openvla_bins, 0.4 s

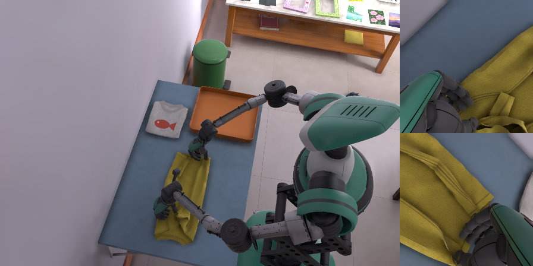R 9 116 1975, 35 61 71, -91 6 40, 18, tips 15 30 124, 21 63 125, 4 63 125, -13 64 122, -27 65 109. L -124 333 1805, 38 60 70, 90 -8 -42, 18, tips 15 -30 125, 21 -63 125, 4 -64 125, -12 -64 122, -28 -66 109. Base. Camera 1705, 4 -58 -81

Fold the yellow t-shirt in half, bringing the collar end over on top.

126 128 128 127 125 130 49 128 128 128 128 128 128 128 128 128 128 128 128 128 128 128 127 128 128 129 127 129 49 128 128 128 128 128 128 128 128 128 128 128 128 128 128 128 128 128 128
